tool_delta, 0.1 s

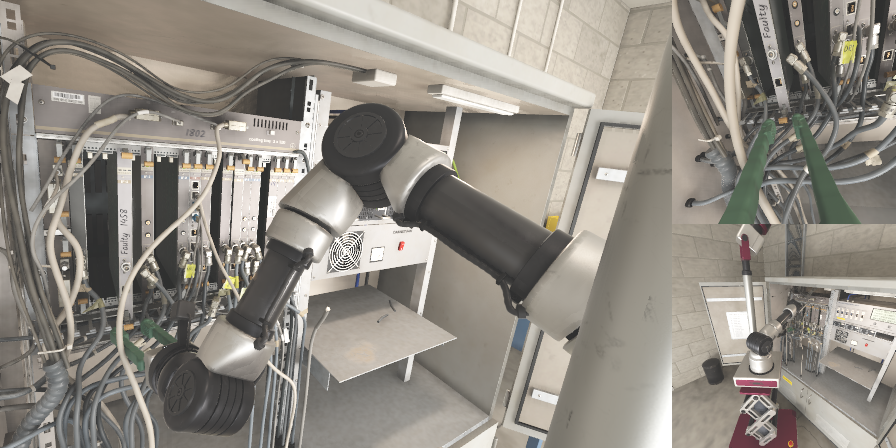R -289 349 525, -70 18 69, 70 1 71, 26. Camera 1402, 3 24 97, 99 -12 0

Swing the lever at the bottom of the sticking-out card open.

R504508469500500500500
